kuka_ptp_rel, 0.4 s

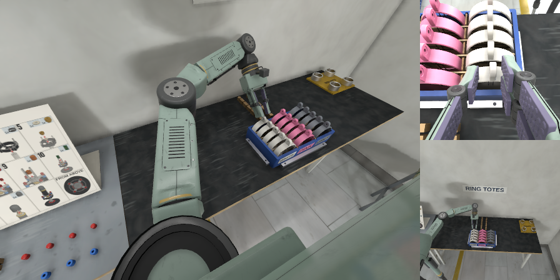R joints 11 99 93 54 37 107 107, 578 -424 131, -71 -5 -70, -2 100 -5, 26. Torso joints 608. Base. Head -25 50. Camera 226 -33 533, 58 -27 -77, -42 -91 0

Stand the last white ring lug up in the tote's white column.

PTP_REL {A1 -6.19, A2 5.19, A3 -4.06, A4 5.28, A5 -3.96, A6 3.55, A7 -3.88}
